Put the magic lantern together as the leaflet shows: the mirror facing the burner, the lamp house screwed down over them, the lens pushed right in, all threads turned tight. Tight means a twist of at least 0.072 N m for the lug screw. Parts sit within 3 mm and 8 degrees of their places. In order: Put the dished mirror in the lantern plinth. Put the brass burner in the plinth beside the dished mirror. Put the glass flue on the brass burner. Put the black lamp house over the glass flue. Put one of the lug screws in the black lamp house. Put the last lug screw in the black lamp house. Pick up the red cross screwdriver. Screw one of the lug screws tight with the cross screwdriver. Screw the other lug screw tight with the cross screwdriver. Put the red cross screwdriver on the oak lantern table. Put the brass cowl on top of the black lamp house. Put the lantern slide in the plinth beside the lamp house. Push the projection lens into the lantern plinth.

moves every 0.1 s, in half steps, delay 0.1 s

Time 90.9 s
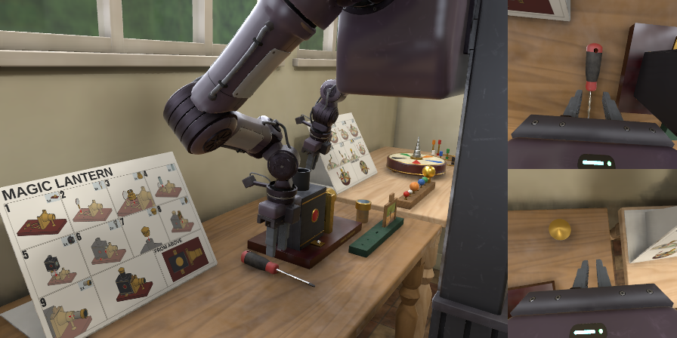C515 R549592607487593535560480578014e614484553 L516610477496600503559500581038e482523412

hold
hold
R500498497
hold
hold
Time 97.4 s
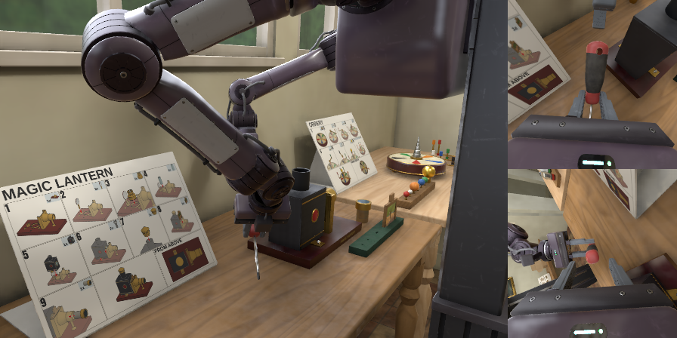C515 R499576492511563423485577562062e558493543 L502596471485577562598505518026e461500385

R507522468
R508528463
R509532457
R507532455
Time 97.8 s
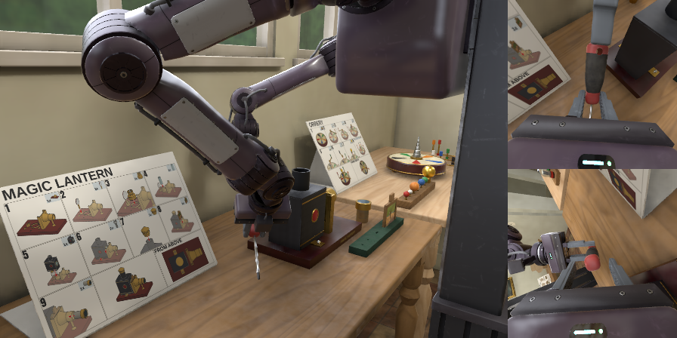C515 R501583484511563423485578561062e558498541 L502596471485577562598505518026e461500385

R508530460
R507526465
R506518474
R504510485
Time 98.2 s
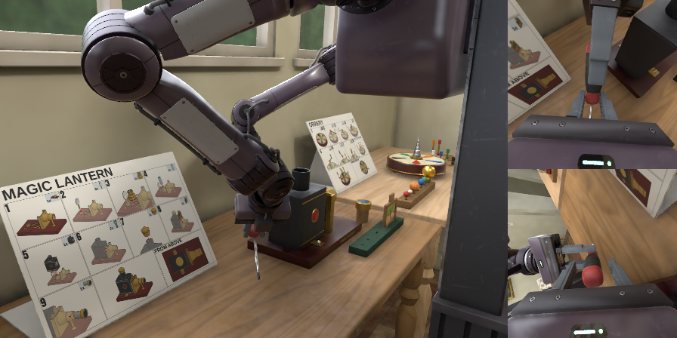C515 R502589476511563423485578561062e557503538 L502596471485577562598505518026e461500385

hold
hold
R503498500500500500460
R502498499500500500460
R502498499500500500460
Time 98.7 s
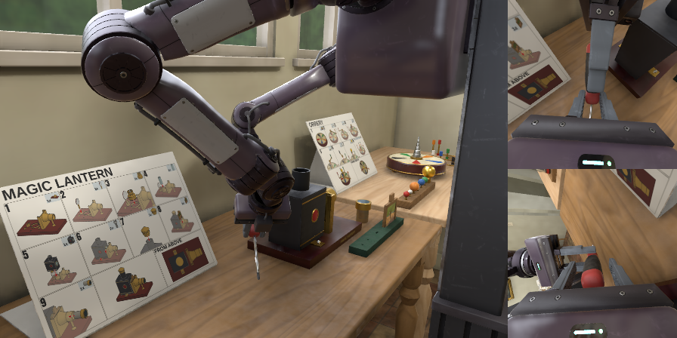C515 R502589476511563423485578561062e557503538 L502596471485577562598505518026e461500385

hold
R504498499500500500460
R504498499500500500465
hold
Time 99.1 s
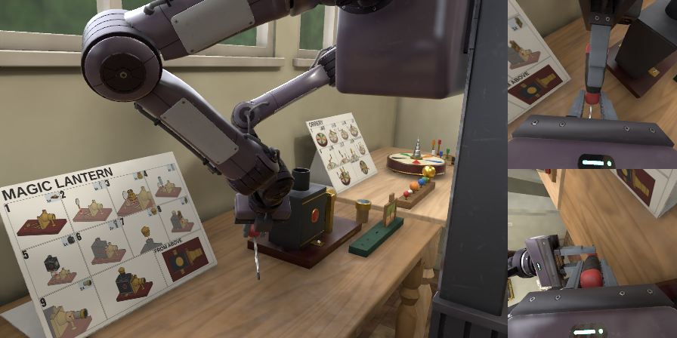C515 R502589476511563423485578561029e557503538 L502596471485577562598504518027e461500385

R502500499
hold
hold
hold
hold
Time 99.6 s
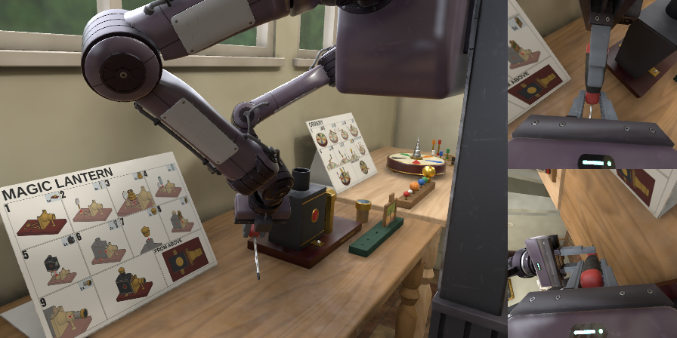C515 R502589476511562423485578561029e557503538 L502596471485578561598504518026e461500385

hold
L502498499500500500518
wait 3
R503498498
hold
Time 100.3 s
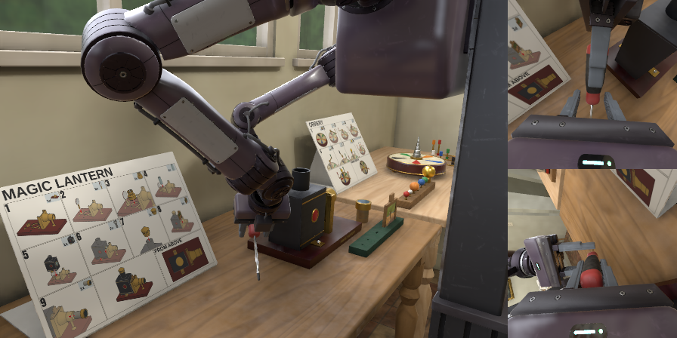C515 R502589476511563423485578561029e557503538 L502596471485577561598504518044e461500385

L504492492e502502489
L507480483e504502468
L510468473e507500448
L510458466e511496433
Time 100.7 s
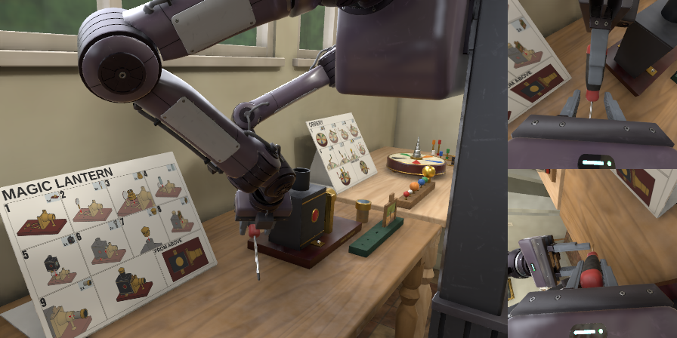C515 R502589476511563423485578561029e557503538 L503593469485578561598504518044e461500382

L509456464e516494432
L510460469e514492448
L508472477e510492466
L505482487e509496474
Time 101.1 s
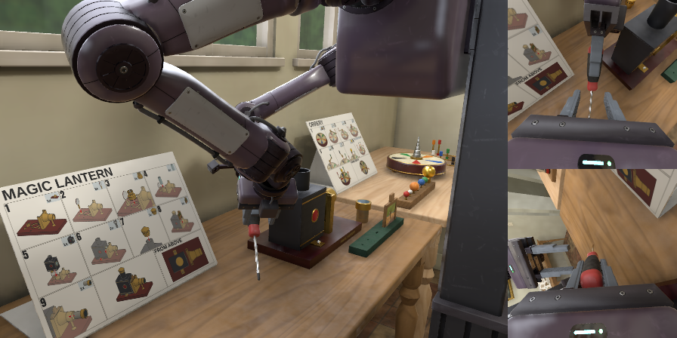C515 R502589476511563423485578561029e557503538 L505584462485578561598504518044e464498368

L504490495
L503496498
hold
hold
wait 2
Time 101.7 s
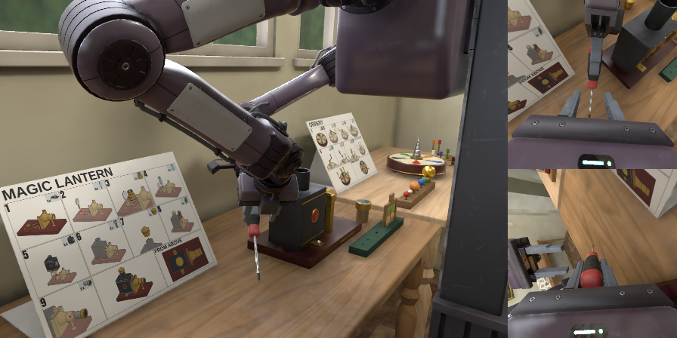C515 R502589476511563423485578561029e557503538 L505582460485578561598504518044e465498364

hold
L506500501
L507500500
hold
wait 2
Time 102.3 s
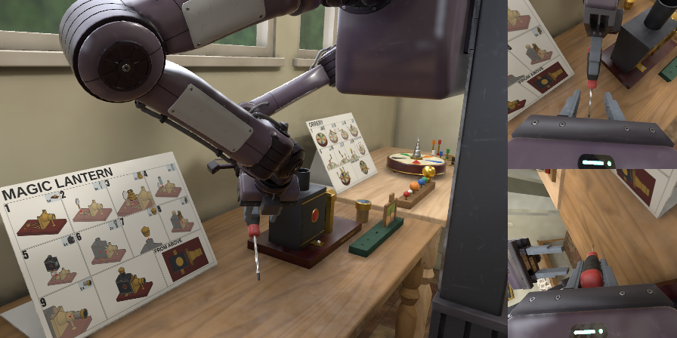C515 R502589476511563423485578561029e557503538 L505582461485578561598504518044e465498364

R515476504506496508500 L481506484492498503500
R530454511513490515500 L458514466481496504500
R550456518522480521500 L442522453473496504500
R567466521529472526500 L432526446469496505500
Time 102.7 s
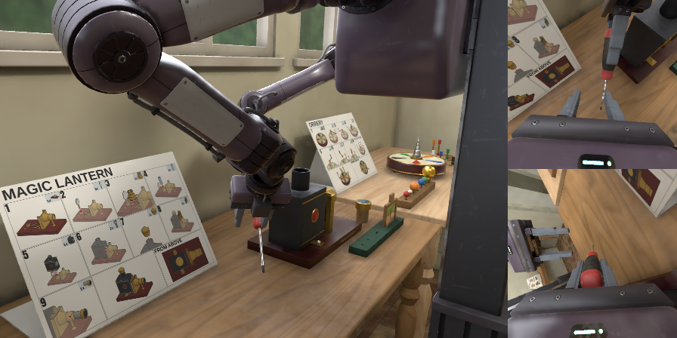C515 R506583477510569428476571566029e562500542 L499585456483583554598508519044e465495362

R576468524531468530500 L425526440466496504500
R579468527533464528500 L424524441467496506500
R581470528530462525500 L433520447470496507500
R581470531531460522500 L447516457475496503500
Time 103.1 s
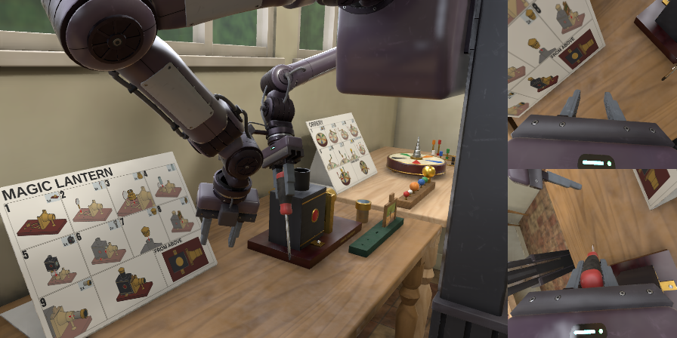C515 R525576484508588453441542569029e578488553 L481591442477593530597517519044e464489359

R577474539532460521500 L465512471482496503500
R568478547531460520500 L481508484490498503500
R558480557532460514500 L493502493494500502500
R547486562535460512500
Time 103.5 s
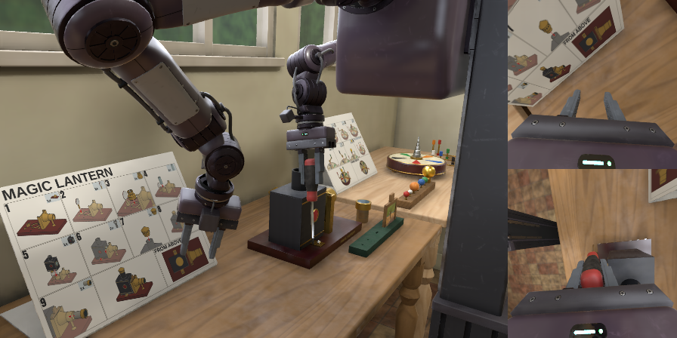C515 R539571495504598478417516554029e589481556 L475593437476595521596520519044e464489360

R537506559533464508500
R529526551529472506500e503494500
R517526530518484502500e492502499
R504516509
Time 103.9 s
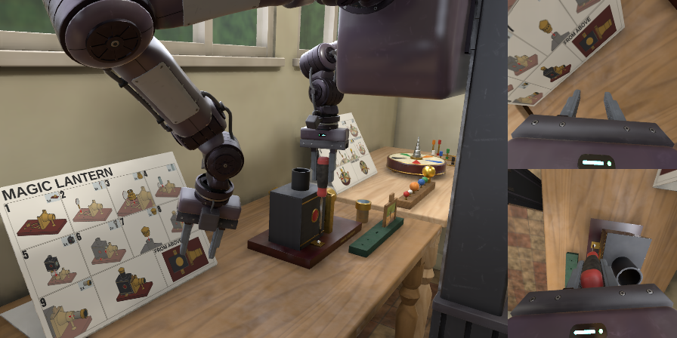C515 R545574506502600499407502537029e590479557 L475593438476595520596521519044e463489361

R502508499
hold
hold
hold
R500502497
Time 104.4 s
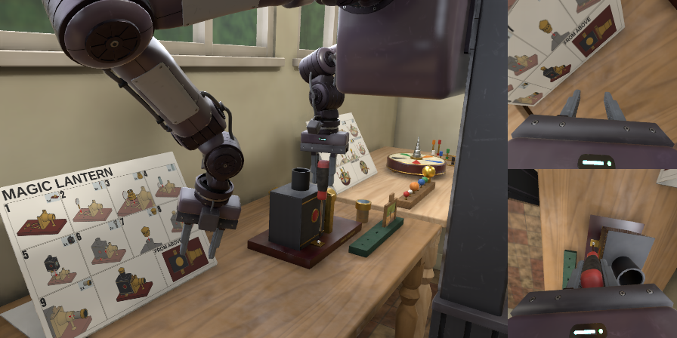C515 R545576506502600500407502537029e590480557 L475593438476595520596521519044e463489361

R499508498
R500510500
R502508499501502502500
R502504499
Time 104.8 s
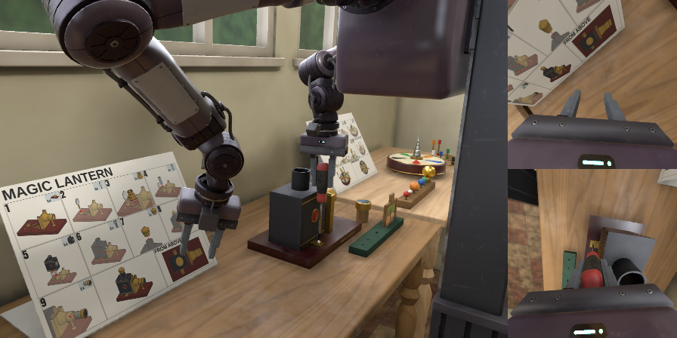C515 R545577506502600500407502537029e590481556 L475593438476595520596520519044e463489361

R502502499
R502502499
R502504499
R502506499
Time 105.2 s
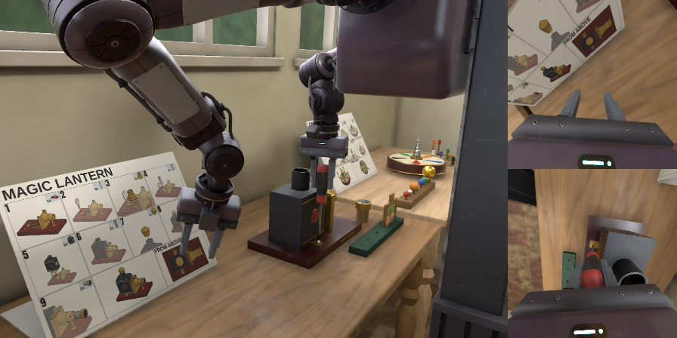C515 R545579506502600500407501538029e589482556 L475593438476595520596521519044e464489361

R502506499500506500500
R502502499498546501500
R502500499498588501500
R502500499498606501500
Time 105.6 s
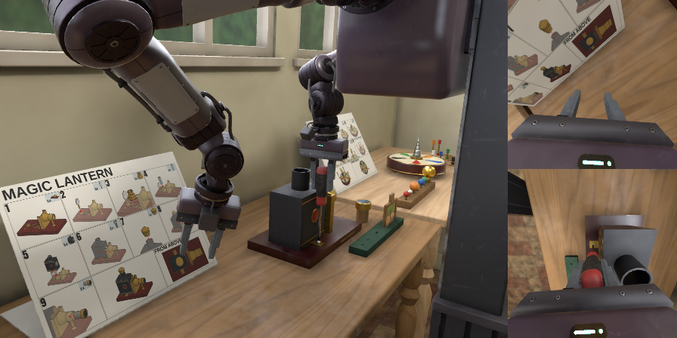C515 R545580506502600500419501559029e590483556 L475593438476595520596520519044e463489361

R500500497498608501500e509504499
R500500497500608500500
R500500497500608500500
R502500499498610501500
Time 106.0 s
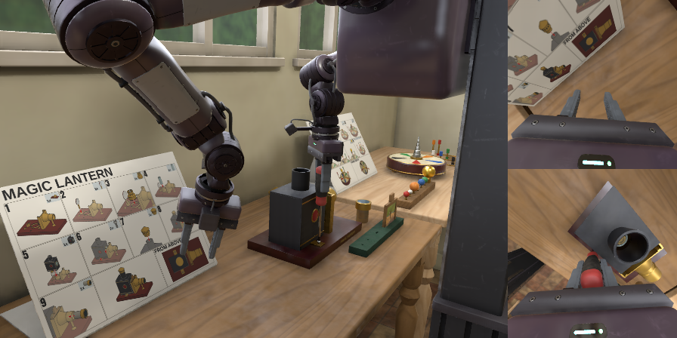C515 R545580506501600499489501599029e592484556 L475593438476595520596521519044e463489361

R502500499498610501500
R502500499498608501500
R502500499498608501500e505504497
R502500499498608501500
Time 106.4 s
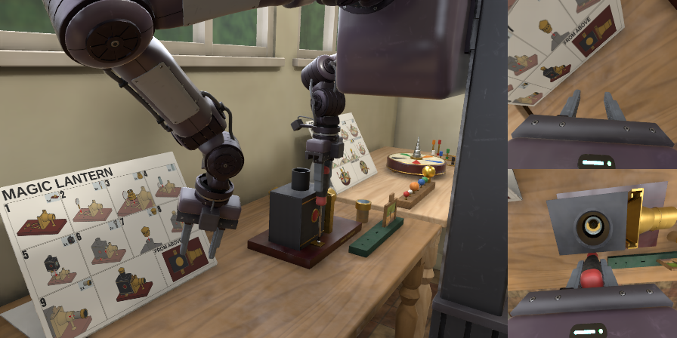C515 R545580506499600499567501574029e595487555 L475593438476595520596521519044e463489361

R500500497498608501500 L500500497
R500500497498610501500
R500500497498610501500
R500500497498608501500e502506499
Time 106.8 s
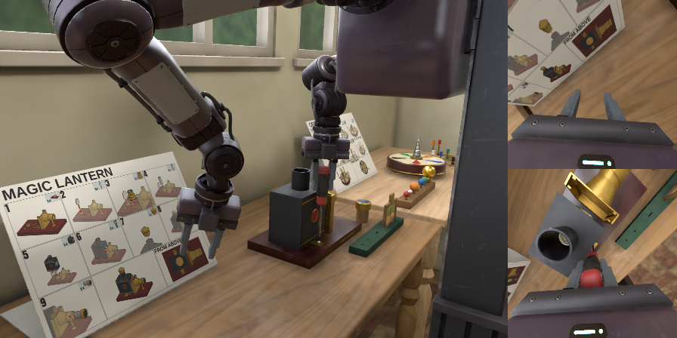C515 R545580506498600500600502500029e597488555 L475593437476595520596521519044e464489360

R502500499498608501500
R502500499498610501500
R502500496498610501500
R502500496498608501500e493496500
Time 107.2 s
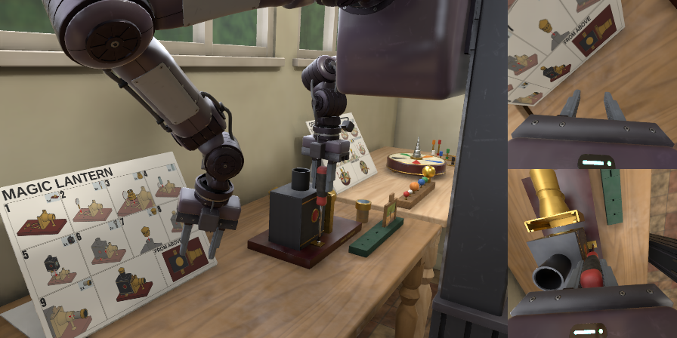C515 R545580506499600501567502426029e597490554 L475593437476595520596521519044e464489360

R500500497498608501500e486490500
R502500499500608500500e485490503
R503500498500602500500e488490504
R503500498498564501500
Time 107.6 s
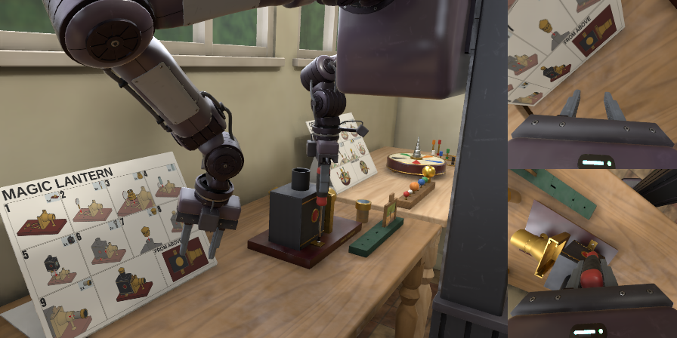C515 R545580506500600502491502400029e595489555 L475593437476595520596521519044e464489360

hold
hold
R502500499500500500500
hold
hold
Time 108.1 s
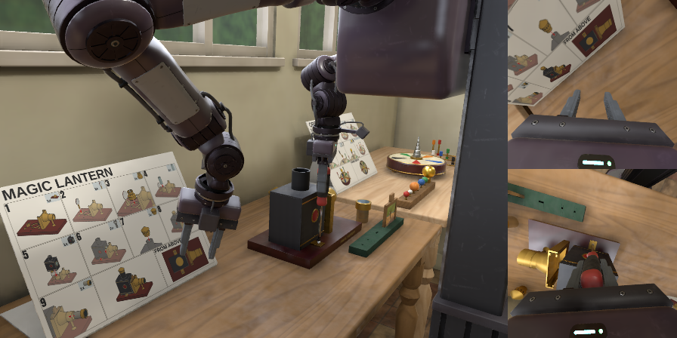C515 R545580506499600502473502404029e595488555 L475593437476595520596521519044e464489360

R502494499
R502490499500492500500
R502490499500452500500
R502494499500410500500
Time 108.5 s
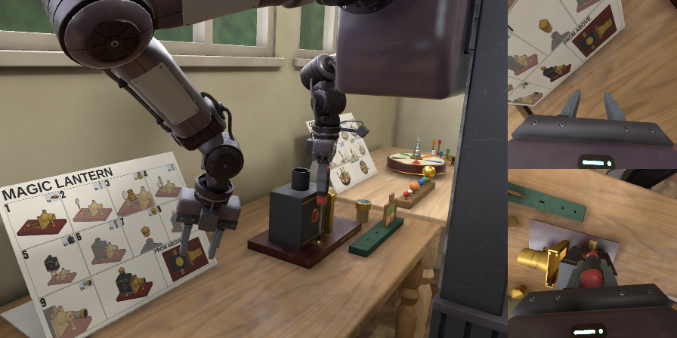C515 R545579506500600502475502403029e594488555 L475593437476595520596520519044e464489360

R502498499500392500500e497488502
R500500500500390500500
R500500500500390500500
R501498502501388502500
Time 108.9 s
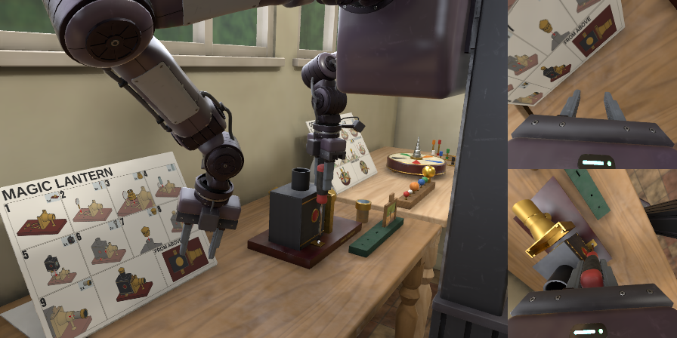C515 R545578506499600501549501413029e594486556 L475593437476595520596521519044e464489360

R502498499501388502500e498486504
R503498498500390500500
R502498499500390500500
R500498500500388500500
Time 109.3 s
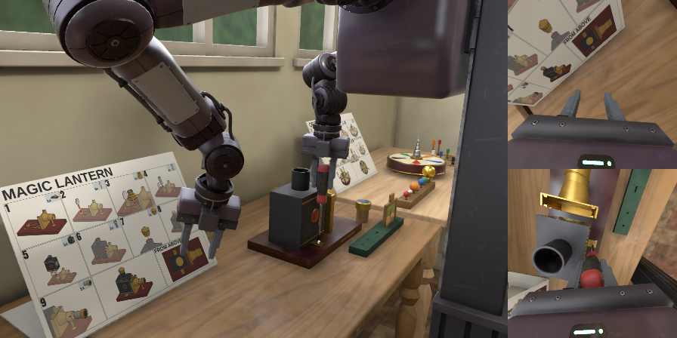C515 R545578506499600500599501490029e594483556 L475593437476595520596521519044e464489360

R499498498500388500500e488488504
R500500497500388500500
R502498499501388502500
R503498498500388503500
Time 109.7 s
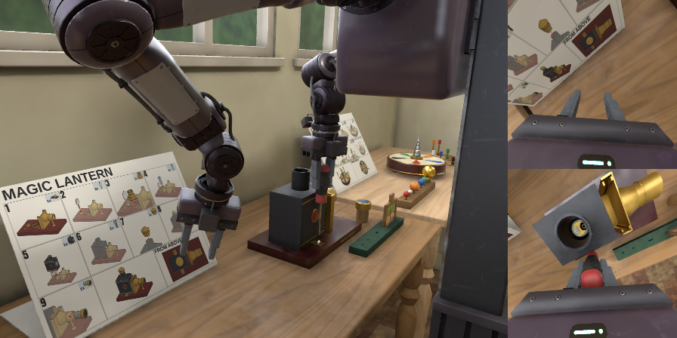C515 R545578506499600499580501560029e593482556 L475593437476595520596521519044e464489360

R503498498500390500500e487486502
R503500498500390500500
R500498500500388500500
R502498499500388500500
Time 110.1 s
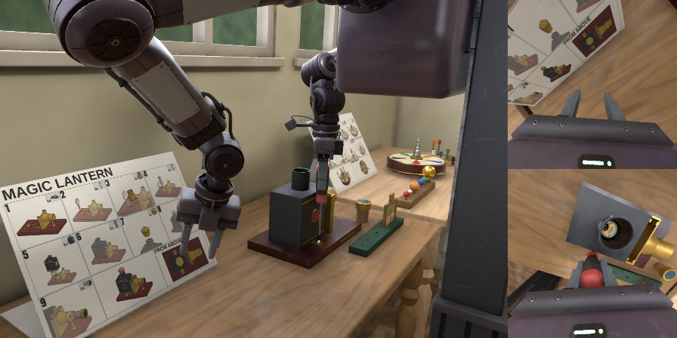C515 R545578506500600498507502600029e591480557 L475593437476595520596521519044e464489360

R502498499500388500500e481486501
R503500498500388500500
R503498498500390500500
R503498498500398500500
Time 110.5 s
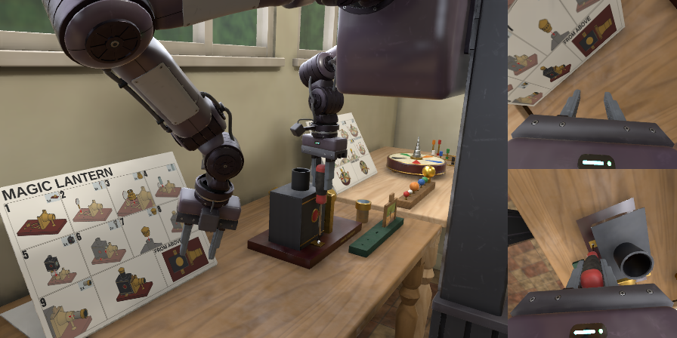C515 R545578506502600499429502570029e587477557 L475593437476595520596520519044e464489360

R502506499500436500500
R503512500500486500500
R503508500500544500500e502506499
R503502498498590501500e509506499
